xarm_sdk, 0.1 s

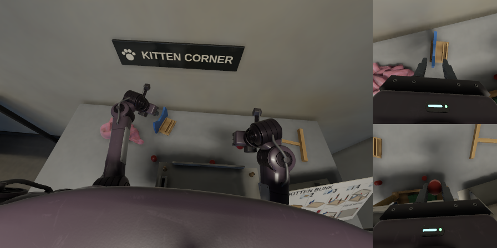R 400 -194 302, 26 0 -97, 0 -100 0, 32. L 592 235 208, 39 -13 -91, -31 -95 0, 40. Base. Camera 123 7 879, 52 5 -85, 10 -100 0
right.set_servo_cartesian([400.2, -194.0, 302.4, 179.8, -14.9, -0.2])
right.set_gripper_position(246)
left.set_servo_cartesian([592.2, 235.2, 208.1, 179.9, -24.1, -18.2])
left.set_gripper_position(308)
base.move(0.0, 0.0, 0.0)

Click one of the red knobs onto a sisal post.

right.set_gripper_position(0)
left.set_servo_cartesian([593.8, 235.4, 202.2, 179.9, -24.1, -18.2])
base.move(-0.2, 0.0, 0.0)
